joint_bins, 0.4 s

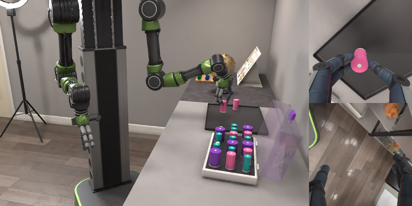R joints 0 -27 125 0 -108 0, 335 -219 32, 49 0 -87, 87 0 49, 126, tips 0 -75 146, 12 74 147, -12 74 147. L joints 49 -2 117 -30 -87 -136, 300 556 117, -1 1 -100, -15 99 1, 26, tips 0 21 145, 12 -21 147, -12 -21 146. Torso joints 622. Base. Camera 1506 -440 636, -85 40 -33, 43 90 0

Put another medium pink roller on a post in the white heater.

128 128 128 128 128 128 255 128 128 128 128 128 128 128 128 128 77 138 127 119 111 138 22 128 128 128 128 128 128 128 128 128 128 128 128 128
